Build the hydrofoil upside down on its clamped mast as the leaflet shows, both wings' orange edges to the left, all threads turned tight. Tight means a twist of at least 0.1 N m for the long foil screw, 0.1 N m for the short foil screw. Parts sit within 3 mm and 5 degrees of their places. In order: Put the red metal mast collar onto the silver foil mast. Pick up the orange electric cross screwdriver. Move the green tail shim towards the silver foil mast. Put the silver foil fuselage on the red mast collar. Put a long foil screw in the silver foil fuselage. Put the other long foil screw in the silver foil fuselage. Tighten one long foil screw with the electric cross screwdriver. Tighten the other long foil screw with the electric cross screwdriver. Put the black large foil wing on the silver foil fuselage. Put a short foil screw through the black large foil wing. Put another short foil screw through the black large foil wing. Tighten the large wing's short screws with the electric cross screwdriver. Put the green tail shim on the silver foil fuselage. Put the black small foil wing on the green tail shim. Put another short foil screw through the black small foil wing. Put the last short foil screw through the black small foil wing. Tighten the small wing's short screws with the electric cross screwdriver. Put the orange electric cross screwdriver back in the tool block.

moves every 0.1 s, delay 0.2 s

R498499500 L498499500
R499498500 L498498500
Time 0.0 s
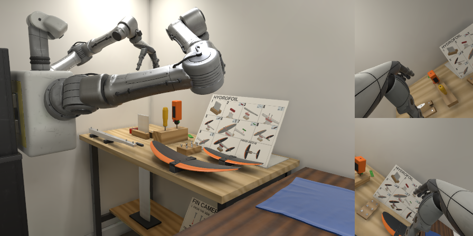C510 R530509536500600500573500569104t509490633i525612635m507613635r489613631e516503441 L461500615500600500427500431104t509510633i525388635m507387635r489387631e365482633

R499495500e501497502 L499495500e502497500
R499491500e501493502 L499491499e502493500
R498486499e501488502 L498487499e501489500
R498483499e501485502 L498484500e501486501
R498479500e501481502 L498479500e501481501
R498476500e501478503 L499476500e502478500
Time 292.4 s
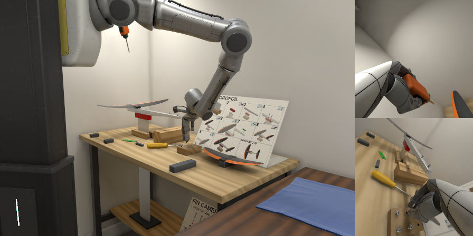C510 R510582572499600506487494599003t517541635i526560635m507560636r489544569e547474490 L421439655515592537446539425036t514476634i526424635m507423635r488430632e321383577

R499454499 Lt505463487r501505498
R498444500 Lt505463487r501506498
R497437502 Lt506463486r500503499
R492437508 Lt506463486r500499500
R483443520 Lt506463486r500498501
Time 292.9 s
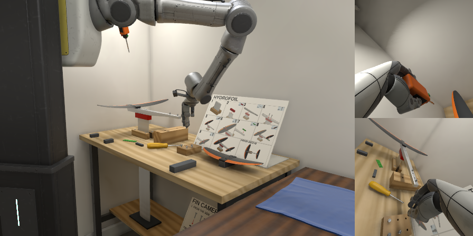C510 R510559573499600506488494599003t517541635i526560635m507560636r489544569e550453489 L421439655515592537446539425036t514476634i526424635m507423635r489432631e321383577

R473455532 Lt506463486r500500501
R465472543e496500543 Lt506463486r500501500
R459486549 Lt506463486r500498500
R457494552 Lt506463486r500496501
R457497552 Lt506463486r500499500
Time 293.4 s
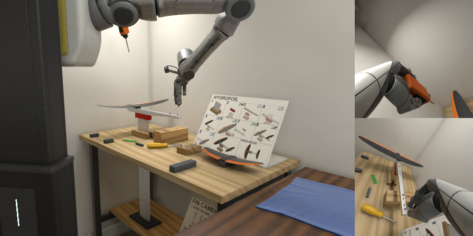C510 R496540590499600505487495599003t517541635i526560635m507560636r489544569e548446503 L421439655515592537446539425036t514476634i526424635m507423635r488431631e321383577

R457498552 Lt506463486r500502500
R457498551 Lt506463486r500503499
R457498551e472514560 Lt506463486r500501500
R457498552e468512558 Lt506463486r500499500
R457498553e464511556 Lt506463486
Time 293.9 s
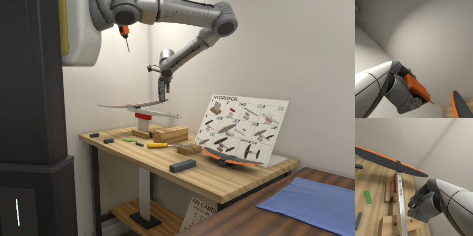C510 R477540614499600505487495599003t517541635i526560635m507560636r489544569e541454527 L421439655515592537446539425036t514476634i526424635m507423635r488431632e321383577

R457498553e461511552 Lt506463486
R458499552e458510549 Lt506463486r500501500
R457500552e454510547 Lt506463486
R457504551 Lt506463486
R459505550 Lt506463486r500499500
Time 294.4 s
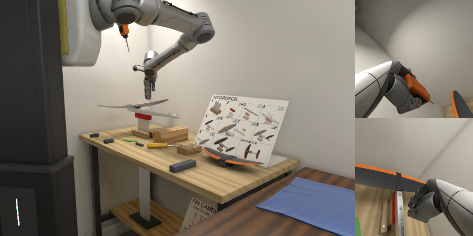C510 R453540644499600504487496599003t517541635i526560635m507560636r489544569e518459559 L421439655515592537446539425036t514476634i526424635m507423635r488431632e321383577

R463507545
R470509537
R481513523 Lt506463486r500501500
R491513511
R498509502e490508503
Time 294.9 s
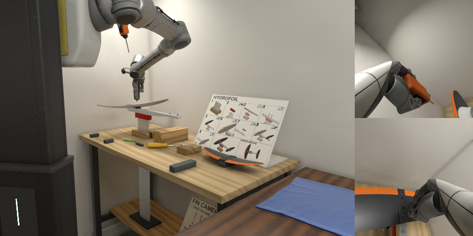C510 R437544664499600504487496599003t517541635i526560635m507560636r489544569e499463572 L421439655515592537446539425036t514476634i526424635m507423635r488430632e321383576

Re494503503 Lt506463486r500499500
R501499499
hold
Lt506463486r500501500
hold
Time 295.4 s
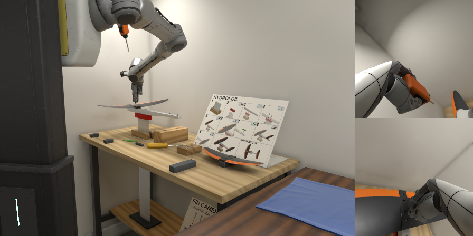C510 R436547665499600506487494599003t517541635i526560635m507560636r489544569e494466574 L421439655515592537446539425036t514476634i526424635m507423635r488430632e321383576

hold
Lt506463486r500499500
hold
hold
R501499498 Lt506463486r500501500
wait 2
Lt506463486r500498500
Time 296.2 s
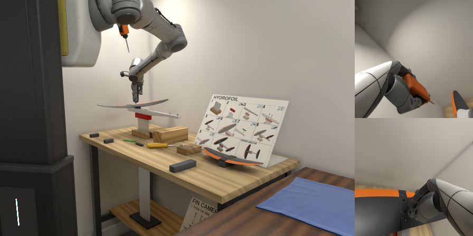C510 R436547665499600506487494599003t517541635i526560635m507560636r489544569e494466573 L421439655515592537446539425036t514476634i526424635m507423635r488431632e321383576

hold
Lt506463486r500499500
R496500497 Lt506463487m499515495r501506498
R493502496 Lt506463487
R494503497 Lt506463486m499516494r500502500
R497503498 Lt506463486r500497501
hold
Lt506463486r500497501
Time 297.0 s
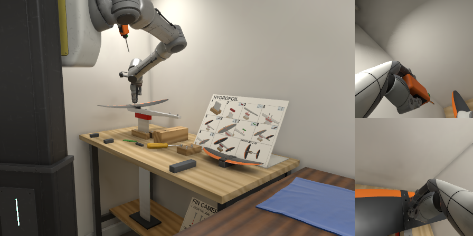C510 R434548665499600506487494599003t517541635i526560635m507560636r489544569e494468574 L421439655515592537446539425036t514476634i526424635m507423636r488433631e321383576

Lt507463486r500499500
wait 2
R500500499 Lt507463486r500501500
R500501499
R500501499
R500501498 Lt507463486r500499501
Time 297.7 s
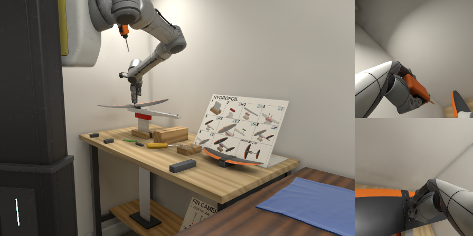C510 R434549665499600506487494599003t517541635i526560635m507560636r489544569e493468574 L421439655515592537446539425036t514476634i526424635m507423636r488432631e321383576

hold
R499501498 Lt507463486r500498501
Lt507463486r500497500
R500501499
R500501499 Lr500499500
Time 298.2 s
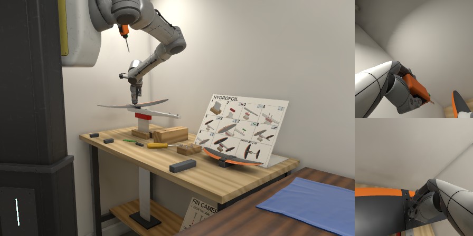C510 R434550665499600506487494599003t517541635i526560635m507560636r489544569e493469573 L421439655515592537446539425036t514476634i526424635m507423636r488431632e321383576

R500502498 Lr500505499
R499501498
R499501498 Lr500502500
Lr500495501
hold
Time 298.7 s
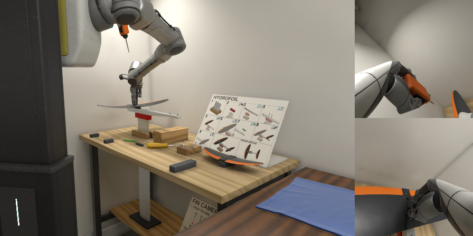C510 R434551665499600506487494599003t517541635i526560635m507560636r489544569e493470573 L421439655515592537446539425036t514476634i526424635m507423636r488432631e321383576

hold
Rt500501500i500499500 Lt506463486r501506498
Rt500499500i500499500m500499500
Ri500501500m500501500 Lr500505499
Lr500499501
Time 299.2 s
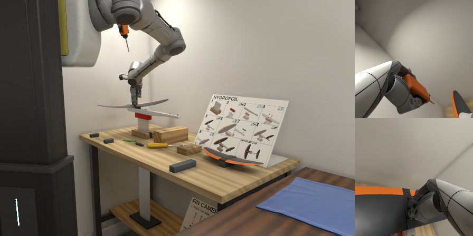C510 R434552665499600506487494599003t517540635i526560636m507560636r489544569e493470573 L421439655515592537446539425036t514476634i526424635m507423636r488429632e321383576

Rt500499500i500502500m500502500 Lr500497501
Ri500502500m500502500 Lr500495501
Rt499495500i500505500m500505500
Rt499493500i500508500m500508500r500500501 Lr500501500
Rt499494499i500506500r500500502 Lr500506498
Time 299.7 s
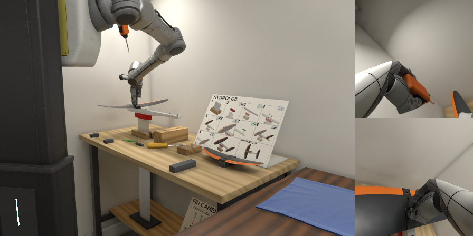C510 R434552665499600506487494599007t517539635i526562636m507562636r489544569e493470573 L421439655515592537446539425036t514476634i526424635m507423636r488430632e321383576

Rr500500502
Lr500501500
Rr500500501 Li497521494r500497501
R501492497
R503481495
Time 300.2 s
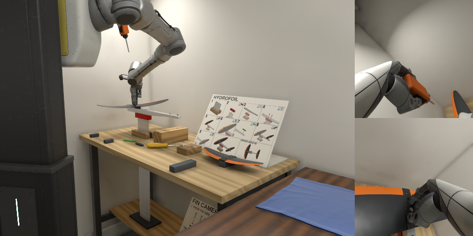C510 R434552665499600506487494599021t515532634i526569636m507569636r489544571e493470573 L421439655515592537446539425036t514476634i526424635m507423636r488432631e321383576

R512475484500501500500
R526479468499502500500
R537485456499502500500e545485474
R542489450499503500500e547487468
R543491448499503500500e546488464
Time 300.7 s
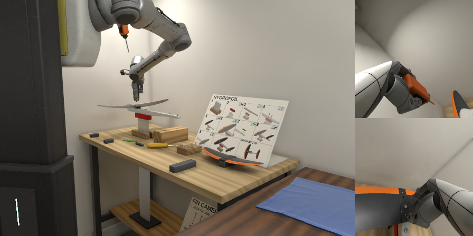C510 R439544659499600506489494599021t515532634i526569636m507570636r489544571e502465570 L421439655515592537446539425036t514476634i526424636m507423636r488431632e321383576

R543494447499503500500e544491460
R543496448499502500500e540490459
R543498448499502500500e537490456
R543499447499502500500e535490452
R543500446499503500500e531489451
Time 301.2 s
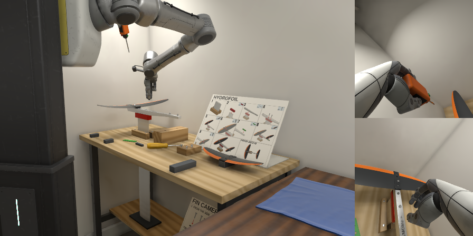C510 R461539634500600507494493600021t515532634i526569636m507570636r489544571e526459550 L421439655515592537446539425036t514476634i526424636m507423636r488431632e321383576

R543501447499503500500
R543501447498503500500
R543501447498503500500
R543501447499503500500
R543503448
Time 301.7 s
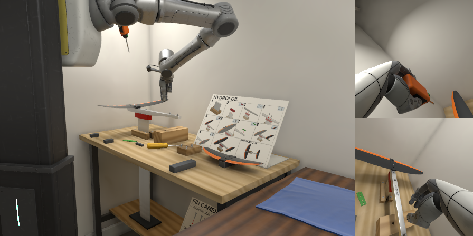C510 R486539606500600506499494600021t515532634i526569636m507570636r489544571e545452517 L422439655515592537446539425036t514476634i526424636m507423636r488431632e321383577

R542506448499502500500
R540515450499503500500
R538526453499504500500e502494466
R534537459500504500500e501503479
R528547466500503500500e502518486
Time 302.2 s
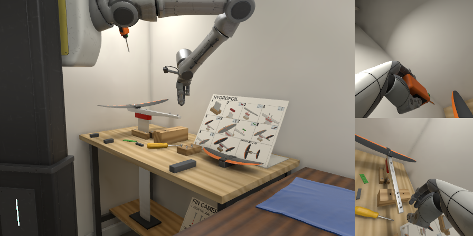C510 R505542583500600506503494600021t515532634i526569636m507570636r489544571e549445495 L421438654515592537446539425036t514476634i526424636m507423636r488431632e321383577

R521553473499503500500e502531494
R515555479499503500500e500538498
R510547486500502500500e499536500
R506535490e498529502
R503521494500501500500
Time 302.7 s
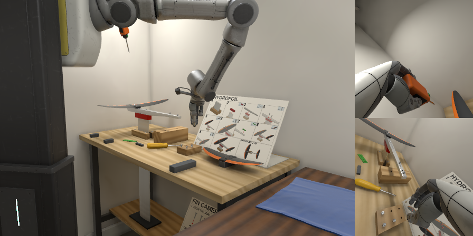C510 R520569566500600505509495599021t515532634i526569636m507570636r489544571e549458487 L422439655515592537446539425036t514476634i526424636m507423636r488431632e321383577

hold
R500500499
hold
hold
hold
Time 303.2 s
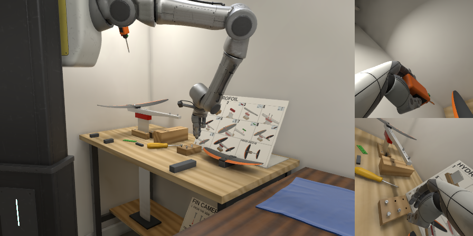C510 R522577564500600505510495599021t515532634i526569636m507570636r489544571e549462487 L421439655515592537446539425036t514476634i526424636m507423636r488431632e321383577

hold
hold
R498498500
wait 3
R493505500
R488512501
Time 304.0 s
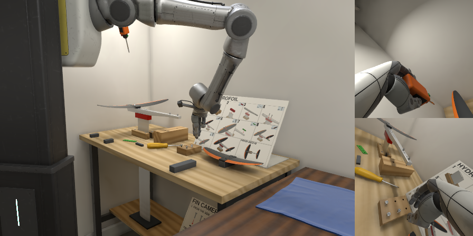C510 R521577565500600505510495599021t515532634i526569636m507570636r489544571e549462488 L421439655515592537446539425036t514476634i526424636m507423636r488431632e321383577

R486519502
R487522502
R491521501
R495516499
R498508499
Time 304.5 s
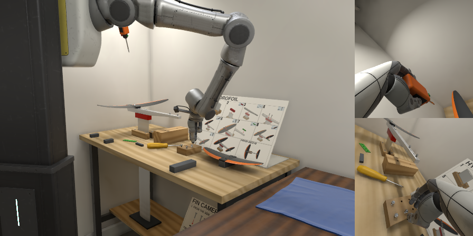C510 R517584566500600505510495599021t515532634i526569636m507570636r489544571e548470490 L421439655515592537446539425036t514476634i526424636m507423636r488431632e321383577

hold
R499499499
hold
hold
hold
Rt500501500i500497500m500497500
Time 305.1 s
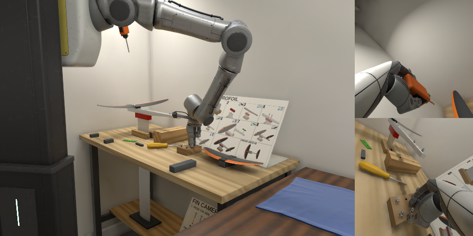C510 R516589566500600505510495599021t515532634i526569636m507570636r489544571e547475490 L421439655515592537446539425036t514476634i526424636m507423636r488431632e321383577

Rt501504501i500494500m500494500
Ri500494500
Rt501505500i500494500m500494500
Rt501507500i500494500m500494500
Rt501506500i500494500m500494500
Rt501506500i500494500m500494500
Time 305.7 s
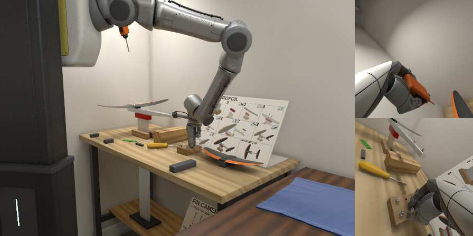C510 R516589566500600505510495599007t516538635i526561636m507561636r489544571e547475490 L421439655515592537446539425036t514476634i526424636m507423636r488431632e321383577

Rt500503499i499498499m500498499
Rr500500499
Rr500500498
hold
hold
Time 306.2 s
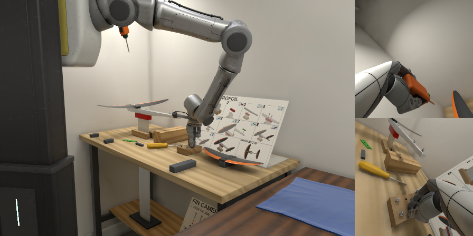C510 R516589566500600505510495599003t517540635i526559636m507558636r489544570e547475490 L421439655515592537446539425036t514476634i526424636m507423636r488431632e321383577

R499491499
R498483500 Lt506463486m498517493r500498501
R497474502
R495468504e504475506
R493458507
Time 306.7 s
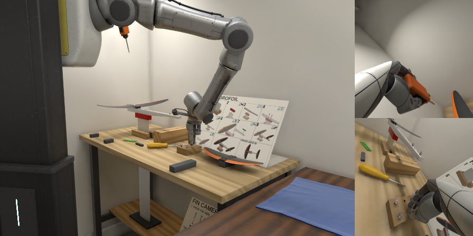C510 R516584566500600505510495599003t517540635i526559636m507558636r489544569e547472490 L421439655515592537446539425036t514476634i525424636m506423635r488430632e321383577

R489448511 Lt506463486i498521493r500497501
R487442514 Lt506463486
R484440517 Lt506463486m500516494
R480443523 Lt505463487i498520494m500515495r501505498
R474449530 Lt505463487
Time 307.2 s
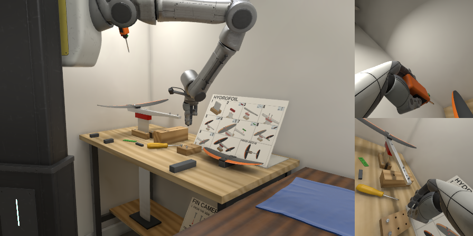C510 R510557573500600505510495599003t517540635i526559636m507558636r489544569e549452492 L421439655515592537446539425036t514476634i525424635m506424635r488427633e321383577

R468462537e496495533 Lt506463487r500503499
R463473543e494505545 Lt506463486m500516494
R459484548e491515553 Lt506463486
R458492550e487521557 Lt506463486
R458497550e482523559 Lt506463486r500501500
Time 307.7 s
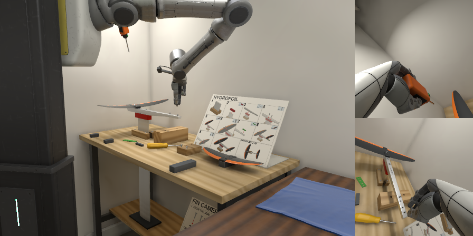C510 R496540590500600505510495599003t517540635i526559636m507558636r489544569e548448503 L421439655514592537446539425036t514476634i526424635m507424635r488430632e322383577

R458497550e477519560 Lt506463486r500499500
R458498549e473518558 Lt506463486
R458498549e469516556 Lt506463486
R458498549e466515553 Lt506463486r500502500
R458498550e463512551 Lt506463486r500503500
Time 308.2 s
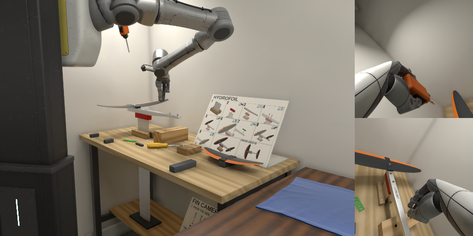C510 R473540618500600504510496599003t517540635i526559636m507558636r489544569e535459537 L421439655515592537446539425036t514476634i526424635m507424635r488429632e321383577

R458499550e459511549 Lt506463486r500501500
R458499550e456510546 Lt506463486r500497501
R458501550e453510543 Lt506463486r500496501
R459502550 Lt506463486r500498500
R459504549 Lt505463487m498515495r501504498
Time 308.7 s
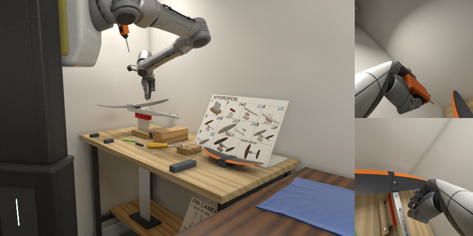C510 R452540644500600504510496599003t517540635i526559636m507558636r489544569e515463561 L421439655515592537446539425036t514476634i526424635m507424635r488428633e322383576

R460505548 Lt505463487r501506498
R463506544e444511528 Lt506463486m499516494r500504499
R469505538 Lt506463486
R479509526 Lt506462486r500501500
R490513513 Lt506463486
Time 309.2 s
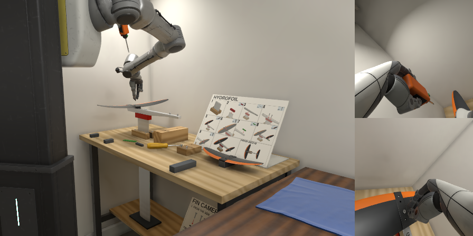C510 R434543666501600504510496599003t517540635i526559636m507558636r489544569e493467574 L421439655515592537446539425036t514476634i526424635m506424635r488430632e321383576

R498510504 Lt506463486r500499500
Lt506463486
Lt506463486
Lt506463487r500502500
Lt506463487r500503500
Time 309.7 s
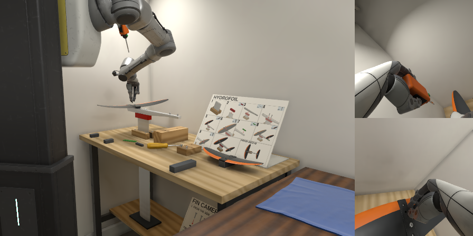C510 R429547672500600505510495599003t517540635i526559636m507558636r489544569e482471577 L421439655515592537446539425036t514476634i526424635m507424635r488429632e321383576

Lt506463486r500501500
Lt506463486r500497500
Lt506463486r500496501
Lt506463486r500501500
R500499498 Lt505463487m499515495r501507497
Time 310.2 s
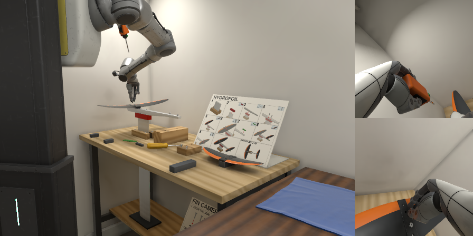C510 R429547672500600505510495599003t517540635i526559636m507558636r489544569e482471577 L421439655515592537446539425036t514476634i526424635m507424635r488428632e321383576

R500500498 Lt505463487r501506498
R501500497 Lt506463486m499516494r500500501
Lt506462486r500499501
Lt506463486r500497501
Lt506463486m500516494r500496501
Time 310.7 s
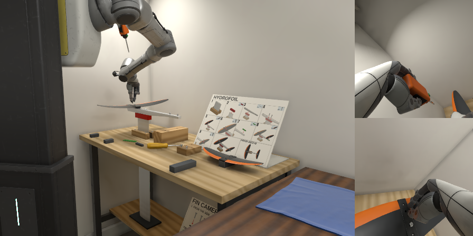C510 R430547671500600505510495599003t517540635i526559636m507558636r489544569e483472577 L421439655515592537446539425036t514476634i526424635m506423635r488431632e321383576

Lt506463486
R498499499 Lt506463487r500499500
R495501500 Lt505463487m499515495r500505498
R494503499 Lt505463487
R496504498 Lt505463487r500503499
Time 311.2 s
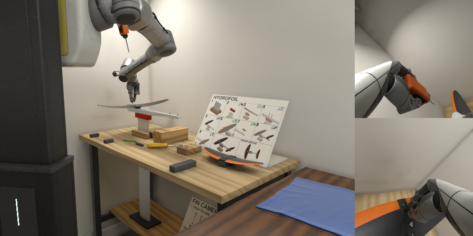C510 R429548672500600505510495599003t517540635i526559636m507558636r489544569e482472577 L421439655515592537446539425036t514476634i526424635m507423635r488429632e321383576

Lt505463486m499516494r500499500
R501500499 Lt505463486r500499501
Lt505463486
Lt505463486
Lt505463486r500497500
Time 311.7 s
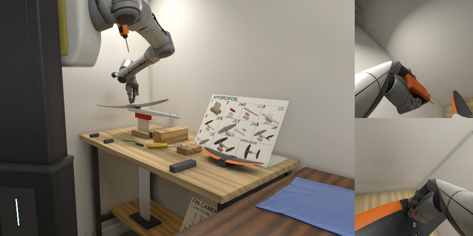C510 R428549672500600505510495599003t517540635i526559636m507558636r489544569e481473577 L421439655515592537446539425036t514476634i526424635m507423635r488430632e321383576

Lt505463486
Lt505463486r500499500
Lt505463487m499515495r501508497
R500499498 Lt505463487r501508497
Lt505463486m500516494r500503500
R500500498 Lt505463486i497521493r500498501
R499500498 Lt505463486r500497501
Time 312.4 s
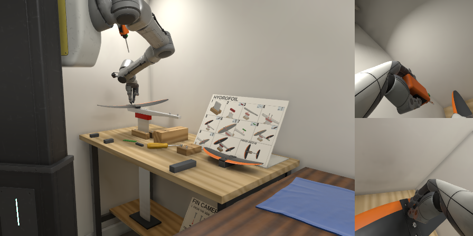C510 R428549672500600505510495599003t517540635i526559636m507558636r489544569e481473577 L421439655515592537446539425036t514476634i526424635m506423635r489433631e321383576

R499501498 Lt505463486r500496501
Lt505463486r500498501
R500501498 Lt505463486r500500501
R500501498 Lt505463486r500501500
R500501498 Lt505463486r500498500
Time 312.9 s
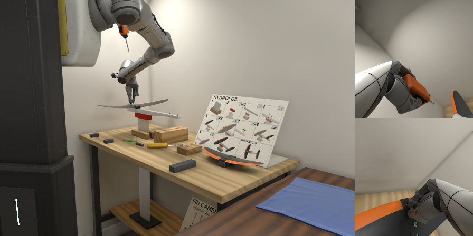C510 R428550672500600505510495599003t517540635i526559636m507558636r489544569e480474577 L421439655515592537446539425036t514476634i525424635m507423635r488429632e321383576

R500501499 Lt505463486r500497500
R500501499 Lt505463486i498520494r500499500
R500501498 Lt505463486r500504499
Lt504463487m498515495r501508497
Lt505463486r500502500
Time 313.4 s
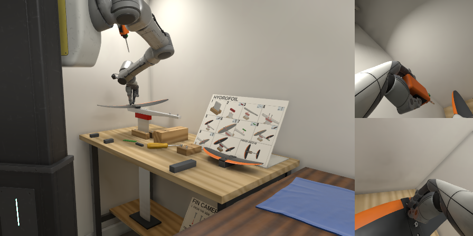C510 R428551672500600505510495599003t517540635i526559636m507558636r489544569e480475577 L421439655515592537446539425036t514476634i526424635m507423635r488428632e321383576

Lt505463486m499516494r500497501
Lt505463486
Lt505463486r500496501
Lt505463486r500499501
Rt500501500i500499500m500500499 Lt505463486r500501500
